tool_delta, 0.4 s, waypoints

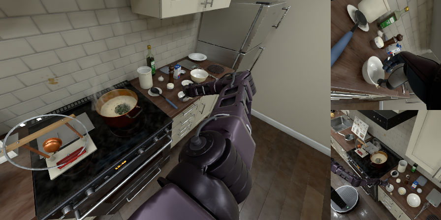R 155 538 642, 25 91 32, -36 -22 91, 27, tips 13 19 104, 18 59 105, 4 59 105, -11 59 102, -23 61 92. Base. Camera 624, 0 74 67, 100 0 0

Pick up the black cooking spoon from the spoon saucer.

R493505481500500500501t500500500i500501500m500500500r500500500l500500500
